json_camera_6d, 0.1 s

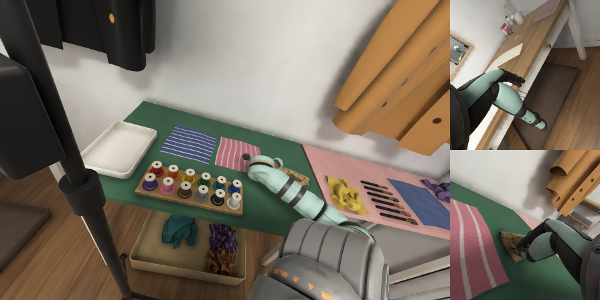R 194 82 737, 2 44 90, 86 -47 21, 0, tips 12 32 104, 18 39 104, 3 39 105. L -610 116 144, -25 73 63, 86 47 -20, 81, tips 13 10 103, 18 -89 104, 3 -89 105. Base. Head -55 30. Camera 500, 26 -73 -63
{"right": {"position": [0.194, 0.082, 0.737], "rotation": [-0.513, -0.766, 0.387, 0.858, -0.469, 0.209], "gripper": 0.000, "thumb": [0.012, 0.032, 0.104], "index": [0.018, 0.039, 0.104], "middle": [0.003, 0.039, 0.105]}, "left": {"position": [-0.610, 0.116, 0.144], "rotation": [0.440, -0.494, 0.750, 0.861, 0.468, -0.197], "gripper": 0.081, "thumb": [0.013, 0.010, 0.103], "index": [0.018, -0.089, 0.104], "middle": [0.003, -0.089, 0.105]}, "base": [0.000, 0.000, 0.000], "head": [-0.961, 0.522]}

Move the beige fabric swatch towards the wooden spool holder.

{"right": {"position": [0.194, 0.082, 0.737], "rotation": [-0.513, -0.766, 0.387, 0.858, -0.469, 0.209], "gripper": 0.030, "thumb": [0.013, 0.015, 0.105], "index": [0.018, 0.062, 0.106], "middle": [0.003, 0.063, 0.106]}, "left": {"position": [-0.610, 0.116, 0.144], "rotation": [0.440, -0.494, 0.750, 0.861, 0.468, -0.197], "gripper": 0.081, "thumb": [0.013, 0.010, 0.103], "index": [0.018, -0.089, 0.104], "middle": [0.003, -0.089, 0.105]}, "base": [0.000, 0.000, 0.000], "head": [-0.961, 0.523]}
